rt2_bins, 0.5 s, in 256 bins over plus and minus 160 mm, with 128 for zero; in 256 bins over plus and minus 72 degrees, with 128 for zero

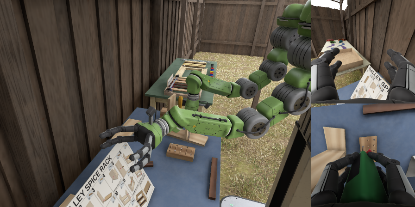R 490 54 195, 0 3 -100, 5 100 3, 18, tips 19 -16 145, 18 18 145, -18 18 145, -18 -18 145. L 606 654 424, 43 90 0, 90 -43 0, 114, tips 18 65 146, 18 -65 146, -18 -65 147, -18 65 147. Base. Camera 377 1060 790, 27 -86 -43, -95 -31 3

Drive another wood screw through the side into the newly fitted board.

0 128 129 108 128 128 128 249 128 128 128 128 128 128 128 128 128 128 128 128 128 128 128 128 128 128 24 128 128 128 128 128 128 128 128 128 128 128 128 128 128 128
